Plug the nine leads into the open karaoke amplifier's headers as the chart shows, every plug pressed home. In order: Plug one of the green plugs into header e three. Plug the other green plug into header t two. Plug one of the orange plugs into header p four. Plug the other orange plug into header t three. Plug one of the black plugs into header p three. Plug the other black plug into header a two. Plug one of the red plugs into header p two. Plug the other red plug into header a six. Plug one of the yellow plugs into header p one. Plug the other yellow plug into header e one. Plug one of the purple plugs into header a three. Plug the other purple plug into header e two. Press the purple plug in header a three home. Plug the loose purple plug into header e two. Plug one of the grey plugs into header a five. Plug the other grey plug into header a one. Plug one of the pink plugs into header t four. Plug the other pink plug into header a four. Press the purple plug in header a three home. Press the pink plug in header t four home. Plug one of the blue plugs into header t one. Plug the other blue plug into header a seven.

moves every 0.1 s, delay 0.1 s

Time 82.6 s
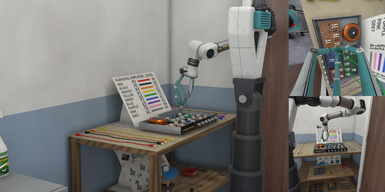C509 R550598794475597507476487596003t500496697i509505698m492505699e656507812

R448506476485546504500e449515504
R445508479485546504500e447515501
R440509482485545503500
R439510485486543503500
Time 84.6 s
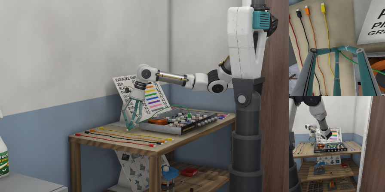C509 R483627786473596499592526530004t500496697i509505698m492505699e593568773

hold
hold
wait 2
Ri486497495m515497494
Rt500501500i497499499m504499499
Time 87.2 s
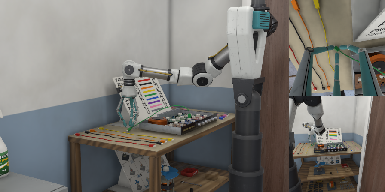C509 R483624786500600500596500528023t500483699i515509700m485509699e573558766

hold
hold
hold
hold
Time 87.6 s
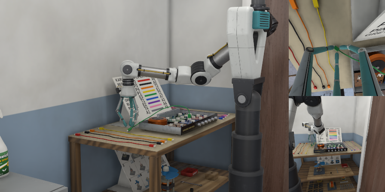C509 R484624786502600500596498528023t500483699i515509700m485509699e572557766

hold
hold
hold
hold
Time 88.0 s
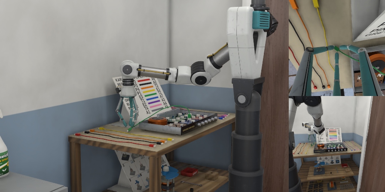C509 R484624786502600500596498528023t500483699i515509700m485509699e572557766

hold
hold
hold
hold
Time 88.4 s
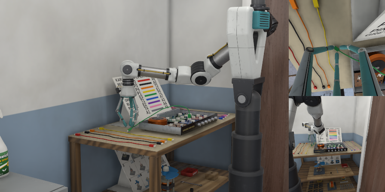C509 R484624786502600500596498528023t500483699i515509700m485509699e572557766

hold
hold
hold
hold
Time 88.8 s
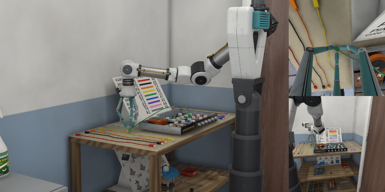C509 R484624786502600500596498528023t500483699i515509700m485509699e572557766

hold
hold
hold
R501500499495501499500
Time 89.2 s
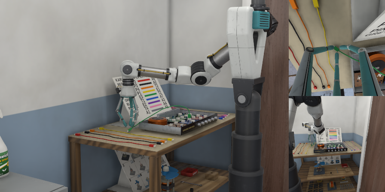C509 R484624786502600500596498528023t500483699i515509700m485509699e572557766

R501502500490502497500
R501503500486503496500
R501504500485503496500
R501506499489503498500
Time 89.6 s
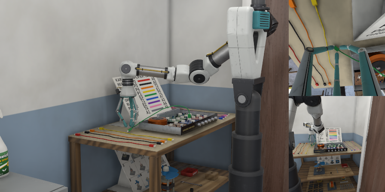C509 R484625786504600492596498527023t500483699i515509700m485509699e569554766

R502508499494502499500
R502508498
R501506498
R500503498
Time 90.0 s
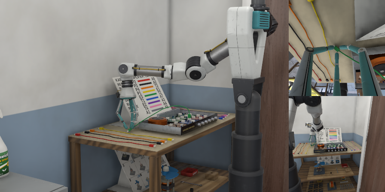C509 R484628785506598482597499524023t500483699i515509700m485509699e566551765

hold
hold
hold
Rt500505500i495497500m504498500
hold
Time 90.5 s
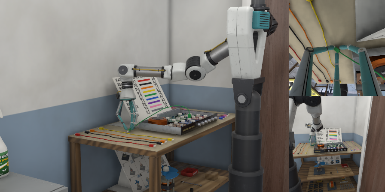C509 R484629785506598482597499524023t500483699i515509700m485509699e566551765

Rt500505500i495497500m504498500
Rt500505500i499499499m501500500
Rt500501500i498499499m501499499
Rt500505498i490495496m509495496
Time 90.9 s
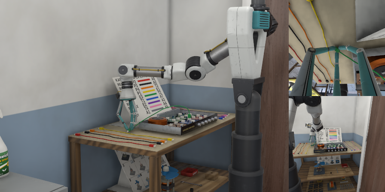C509 R484629785506598482597499524014t500488700i512507700m487508700e566551765

Rt500505498i488494496m512493496
Rt500506498i488494496m512494496
Rt500507498i487494496m513495496
Rt500508497i486494495m514495495
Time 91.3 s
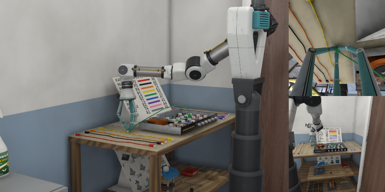C509 R484629785506598482597499524011t500490699i510505699m488506699e566551765

R501498498t500509496i484494494m516494494
R501496498t500510496i483493493m517493494
R501493499t500510496i481492492m518492493
R501490499t500511496i480491492m520491492
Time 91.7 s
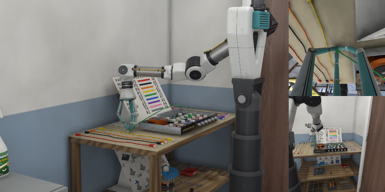C509 R484629785506598482597499524010t500491698i510505699m488506699e566551765

R501487499
R501485498
R501486498
R501488498
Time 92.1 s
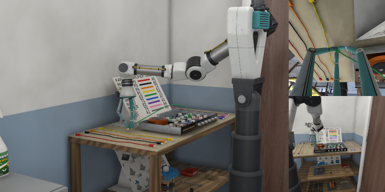C509 R484625785506598482597499524010t500491698i510505699m488506699e567551766

hold
R500495499i479492492m521491492
hold
hold
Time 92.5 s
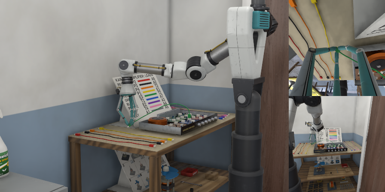C509 R484623785506598482597499524010t500491698i510505699m488506699e567551766

hold
R502487498500499500500m520492493
R505476497500498500500
R516465494499494502500i480493492m520493493e519509515
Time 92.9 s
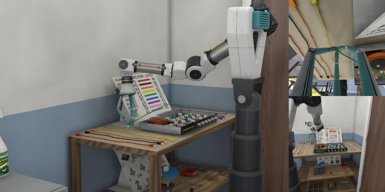C509 R484621785506598482597499525010t500491698i510505699m488506699e567550766

R530461491498488505500
R547464491497481507500
R558468493496474509500
R566475497496469510500e568519537
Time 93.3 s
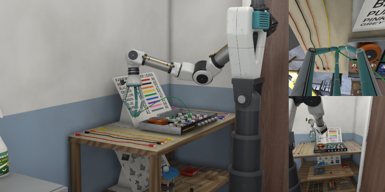C509 R494610783502598481592505538010t500491698i510505699m488506699e576556772

R569480500496466511500e577503551
R570484503497464511500t500505498i479495492m520494492e584486561
R571487504497463511500t500502500i478495492m521494492e586471562
R569489506497461511500e585461557
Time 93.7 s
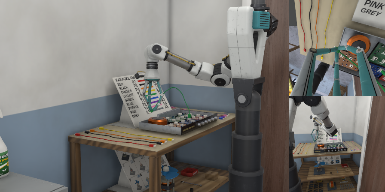C509 R515603783497598479571517569006t500496696i510505699m488506699e601561785

R568490509497460512500i479496492m521495492e582461545
R564491513497459513500t500502499
R561493517498458514500
R556494521499457515500t500501500m521496492
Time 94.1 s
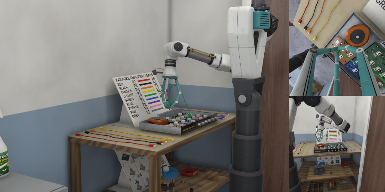C509 R536600786494597475531525592006t500496697i510505699m489506699e628549800

R552495524500456515500i478496492
R548496527501456516500
R545496529501456516500t500501500i478497492
R542497530502457517500t499500500
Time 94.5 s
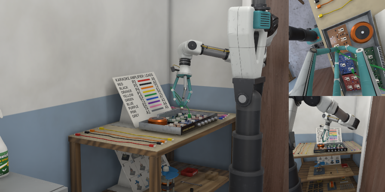C509 R553599794490595472480526595006t500496697i510505699m489506699e649540804

R539498531502457517500
R537499532503457517500
R534500533503457518500m522496492
R532500535504457519500
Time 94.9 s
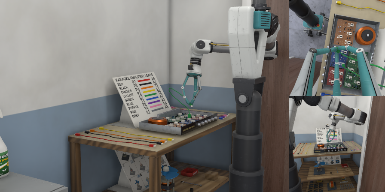C509 R566599804486594469434515574007t500495697i510505699m489506699e664529805

R529501535504457520500t500499501
R526502537505457520500
R524503537506458521500
R521503538507458521500
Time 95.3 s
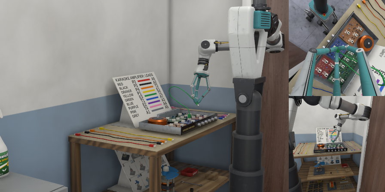C509 R575600816481592465407494535007t500494698i510505699m489506699e672520804

R519503539507458522500
R515503540508458522500
R511505540508459522500
R506505541509459522500
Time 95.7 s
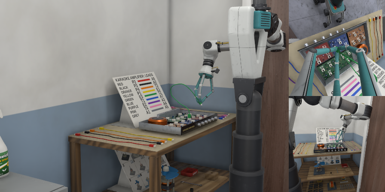C509 R581601829476589462405470489007t500494698i510505699m489506699e673518804

R503506542509460522500
R500509543510460523500
R497514542510462523500
R497523534509468519500
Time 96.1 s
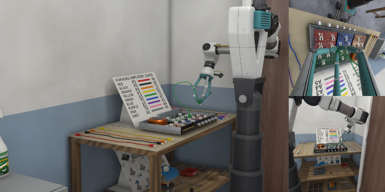C509 R582603843471586459430451447007t500494698i510505699m489506699e666527805

R497530523507477513500
R498530511505487507500
R500525504
R501515500
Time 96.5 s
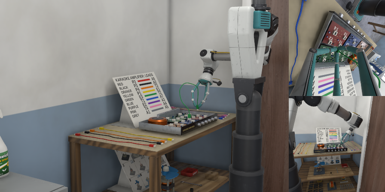C509 R580613851469585457454447429007t500494698i510505699m489506699e654535805

hold
R500501498
hold
Ri477496491
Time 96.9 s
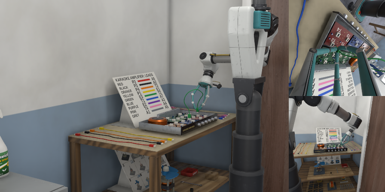C509 R581616852469585458455447428007t500494698i510505699m489506699e653537805

hold
hold
hold
hold
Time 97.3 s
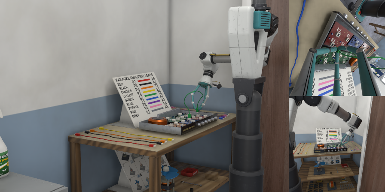C509 R580616852469585458454448428007t500494698i510505699m489506699e653537805

R501498497
hold
hold
hold
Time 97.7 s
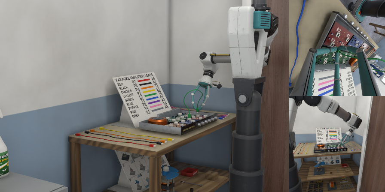C509 R581616851469585458454448428007t500494698i510505699m489506699e653537805

R500498498
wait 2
R500499497503501497500t500499500i479497492m521496492
R499500497506502492500m520496492
R498501496508504489500i480497493m519496493
R497502496508504488500
